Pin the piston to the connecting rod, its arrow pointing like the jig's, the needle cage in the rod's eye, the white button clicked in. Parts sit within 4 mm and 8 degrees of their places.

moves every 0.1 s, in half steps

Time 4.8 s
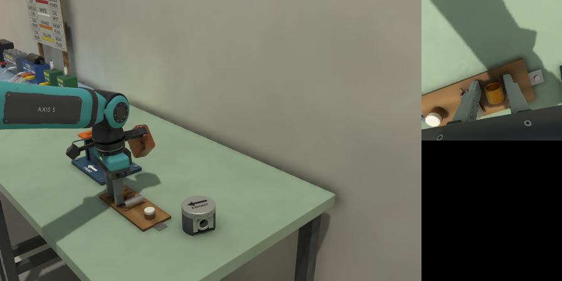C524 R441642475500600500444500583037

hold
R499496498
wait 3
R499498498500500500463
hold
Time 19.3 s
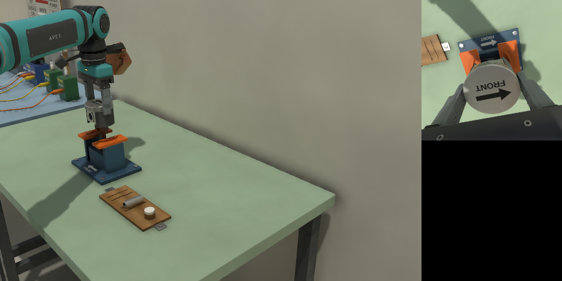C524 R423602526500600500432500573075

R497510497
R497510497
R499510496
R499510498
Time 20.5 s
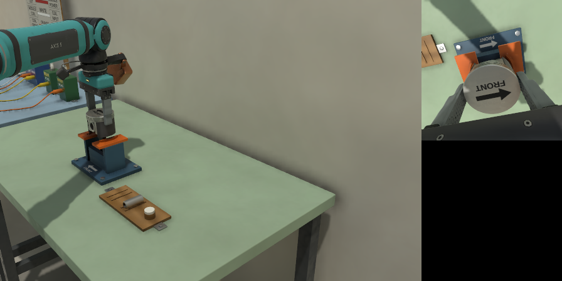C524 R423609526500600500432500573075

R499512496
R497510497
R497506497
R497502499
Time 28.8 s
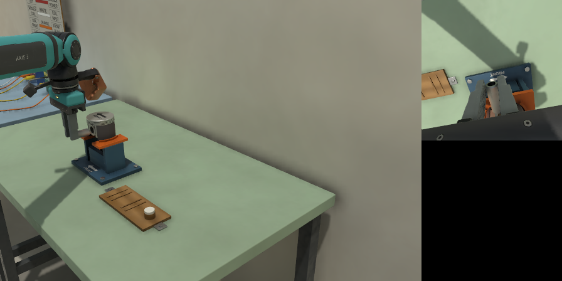C524 R407615510500600499433500574019

R497498505
hold
hold
R500498500
R503498503
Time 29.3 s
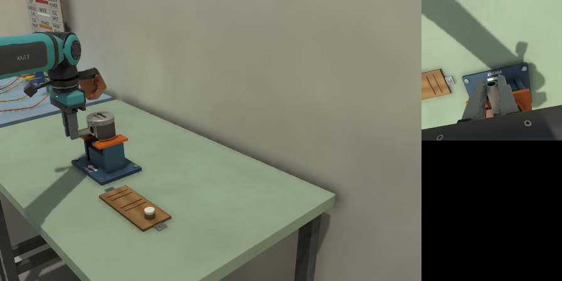C524 R407615511499600500433500574019

R508498504
R509498508
R511496507
R509496508
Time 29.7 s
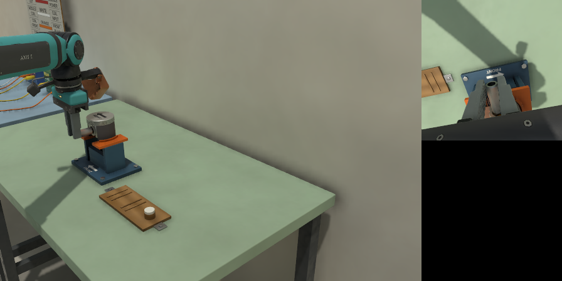C524 R408615513499600499433500574019

R511496507
R509496508
R509496508
R509496508
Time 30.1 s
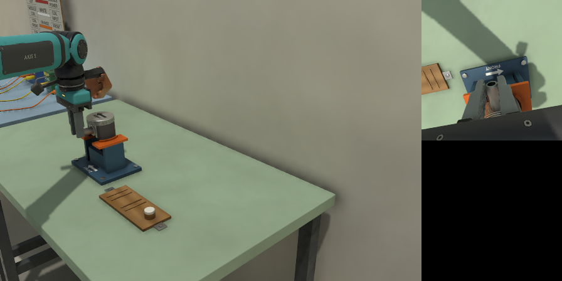C524 R410615514499600500433500574019

R509496508
R511498507
R511498507
R511498507
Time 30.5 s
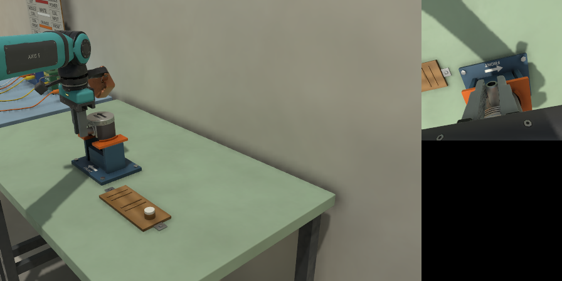C524 R412615516499600500433500574019

R509496508
R509496508
R509496508
R511496507
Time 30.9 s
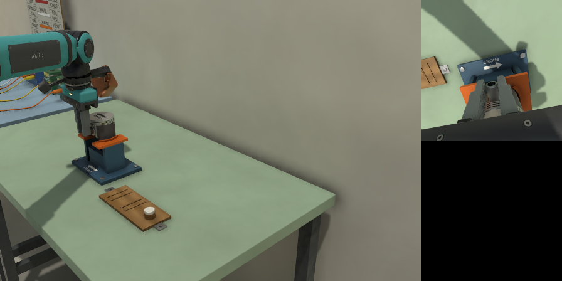C524 R413615517499600499433500574019

R508496506
hold
hold
hold
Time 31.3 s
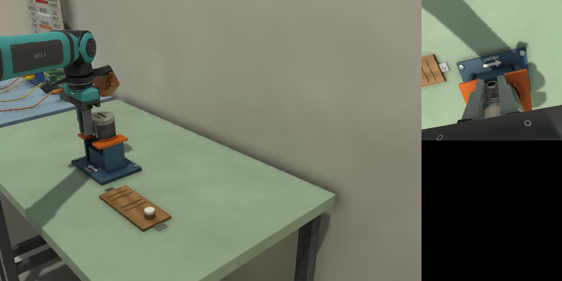C524 R414615518499600500433500574019

R499498498502498499515
hold
hold
R499498498500500500500
hold
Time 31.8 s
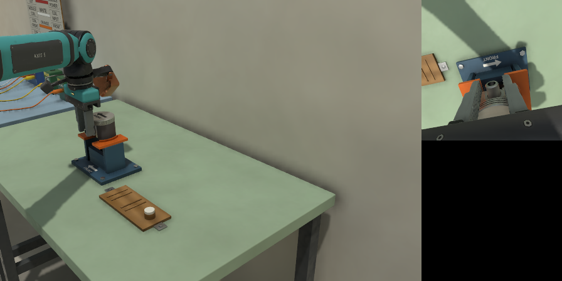C524 R414615518500600500432500573034

R491494490
R479488480
R479484456
R494482430
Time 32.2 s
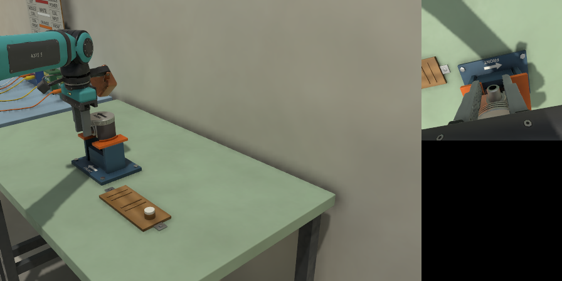C524 R412614516500600500432500573034

R531484408
R568490393
R597494386
R613498383
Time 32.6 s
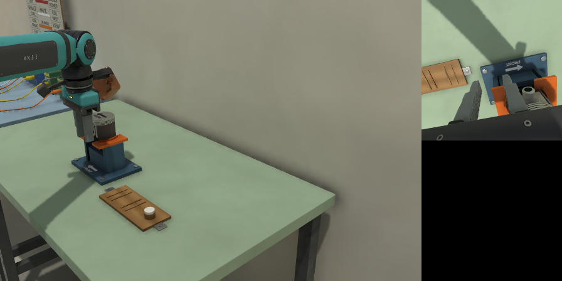C524 R420613501499600500432499573034

R619498381499500498500
R621498380
R621498382
R621500382
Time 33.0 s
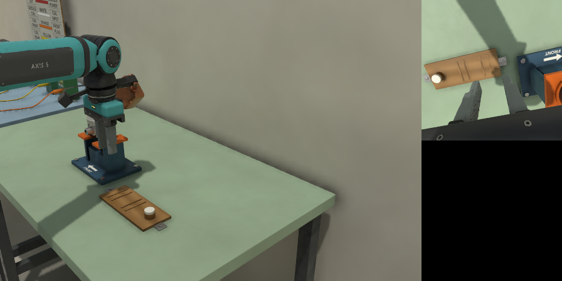C524 R439613483499600500432499574034

R621504382
R619512383
R603534397
R581564419
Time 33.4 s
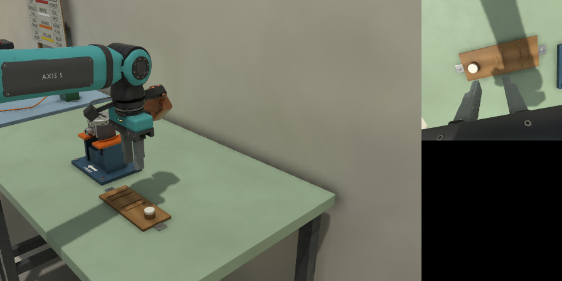C524 R458615465499600501432499574034

R550578448
R527574472
R511552488
R503528495
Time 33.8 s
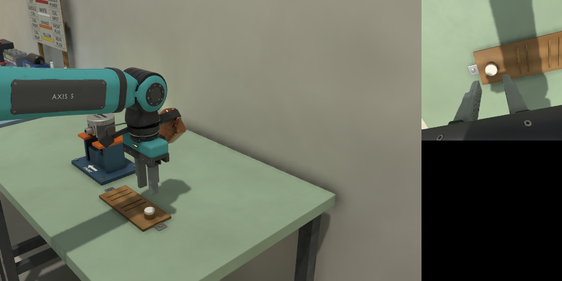C524 R464627459500600500432500574034

R499510498
hold
hold
hold
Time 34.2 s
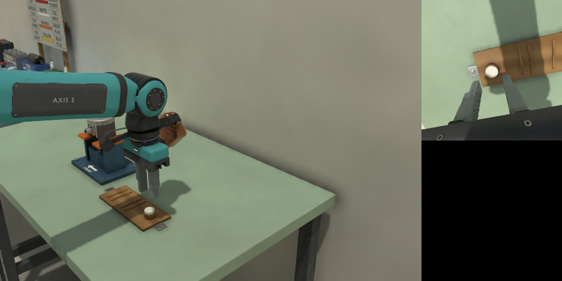C524 R464628459500600500432500573034

R497518497
R497536497
R497552497
R497554499
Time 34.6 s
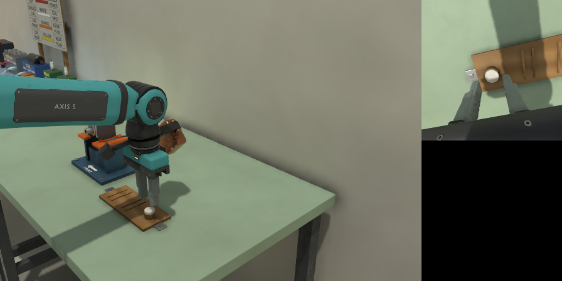C524 R464634458500600500432500573034

R497546499
R499532498
R499518498
hold
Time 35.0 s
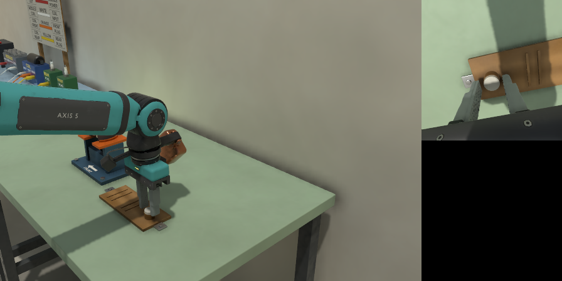C524 R464639459500600500432500573034

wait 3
R499496498500500500466
hold
hold
R497498497
hold
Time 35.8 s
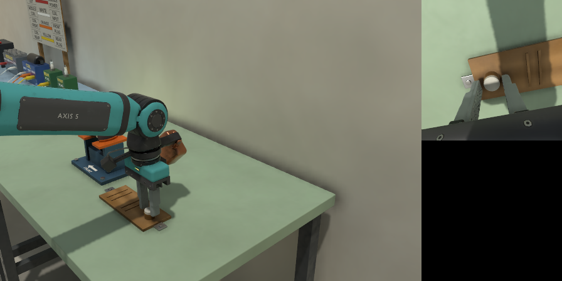C524 R464639458500600500432500573023

hold
R499498498
hold
R497488499
R497472499
R490452508503500497500
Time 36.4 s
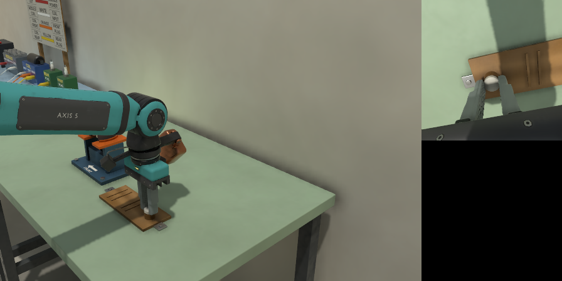C524 R464638458500600500432500573022

R475438519506500494500
R459438537519500481500
R446448554534500463500
R433460571548500448500
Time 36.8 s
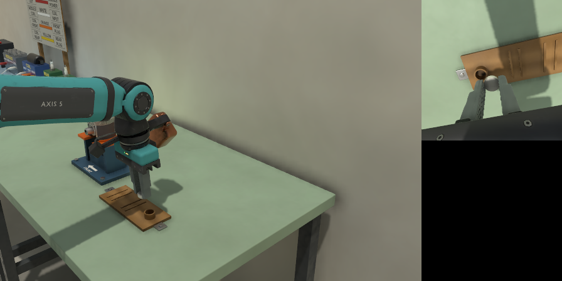C524 R459630463508599507432500574022

R420466583556500439500
R412468590557500437500
R408468591558500439500
R409470589555498444500
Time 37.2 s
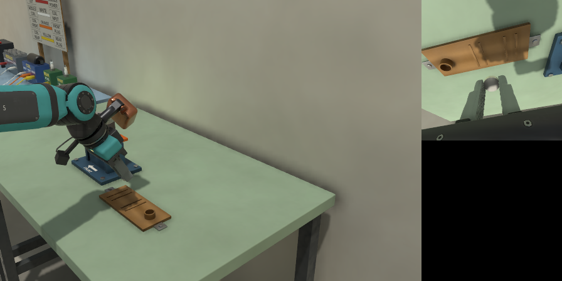C524 R447625477540585533433502575022

R415470581553496449500
R419472575548496453500
R424474569544496456500
R425474565543498456500
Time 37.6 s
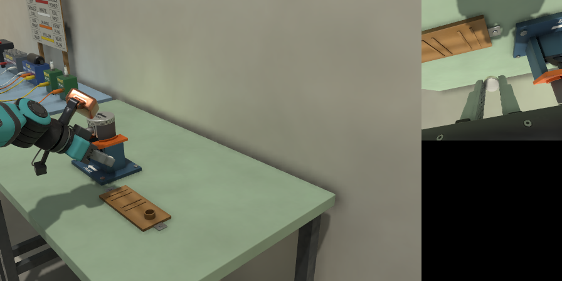C524 R435621489560560553433501575022

R425474565541498457500
R425470565542498455500
R421468568544498450500
R418466571548498448500
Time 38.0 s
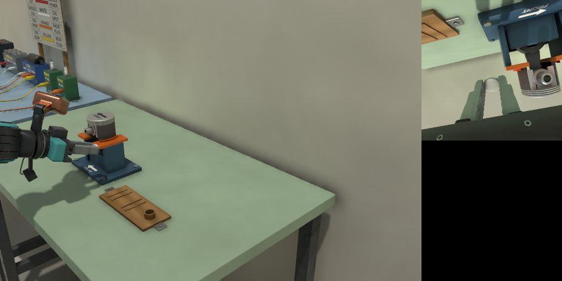C524 R423617499571532563433501575022

R423470574544496454500
R432480575534496463500
R455490568522498478500
R473498557
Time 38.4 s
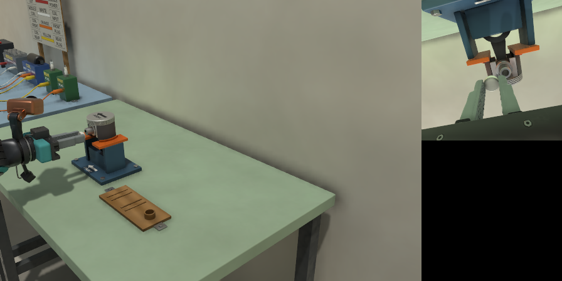C524 R413614510574503568432500574022

R489500537
R496500518501500497500
hold
hold
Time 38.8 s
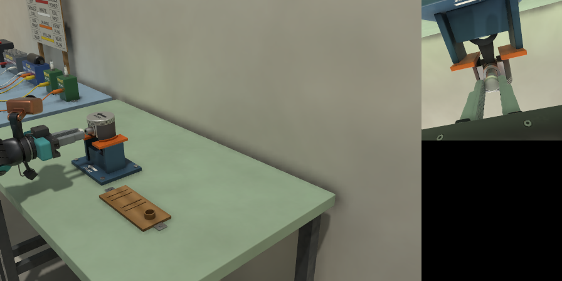C524 R411614515574500568432500574022

hold
R500498500
R503498503
R506498504
R508496506
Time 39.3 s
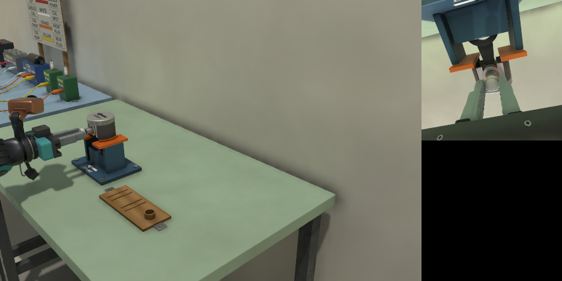C524 R412614516574500568432500574022

R511496507
R511496507
R511498507
R511498507
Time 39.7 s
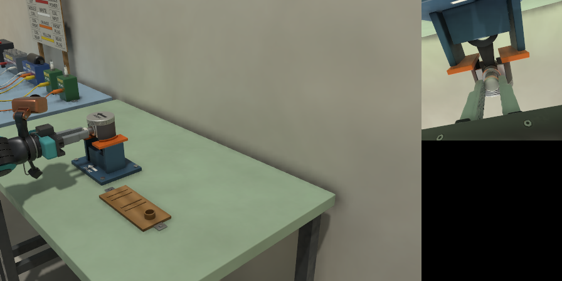C524 R414614518574500568432500574022

R511496507
R509496508
R509496508
R509498508
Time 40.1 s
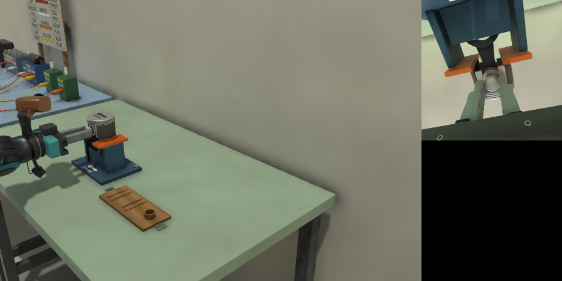C524 R415614519574500568432500574022

R509498508
R509498508
R511496507
R511496509
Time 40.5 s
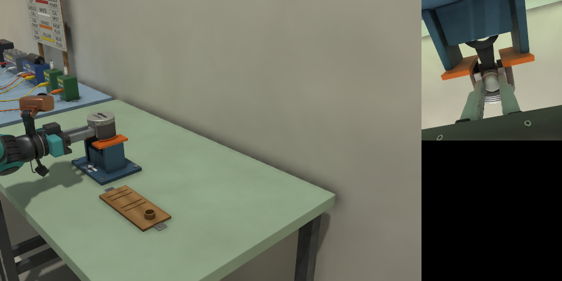C524 R417614521574500568432500574022

R511496509
R499498498
hold
hold
